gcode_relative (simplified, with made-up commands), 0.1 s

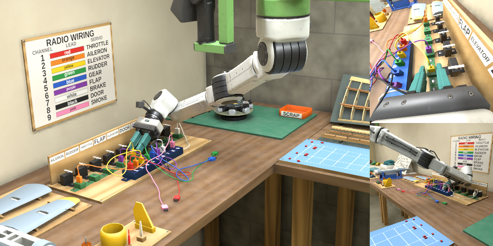R 920 -17 51, -5 82 -57, 100 6 0, 28. Base. Camera -406 1360 756, 59 -74 -31, -79 -61 -3

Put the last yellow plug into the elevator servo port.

G91 G1 X-0.2 Y-1.5 Z3.5 A-0.2 B0.1 C0.0 S27.8
